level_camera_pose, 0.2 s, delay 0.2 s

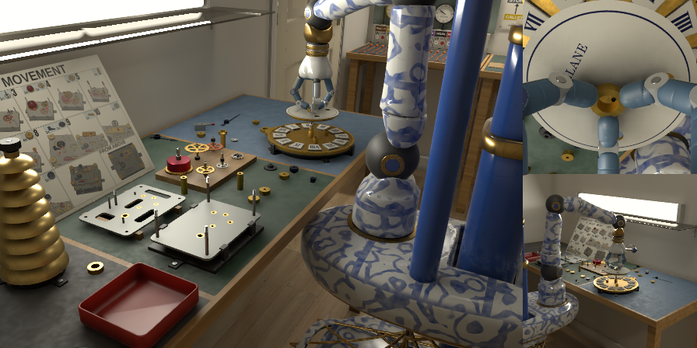R 148 384 1267, 0 100 0, 87 0 -49, 21, tips 0 -19 132, 16 8 132, -17 8 132. Base. Camera 1269, 1 41 91, 100 -2 0
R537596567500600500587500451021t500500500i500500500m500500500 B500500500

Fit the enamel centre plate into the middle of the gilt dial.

R537600566498600501587502451007t500510494i491493493m510491492
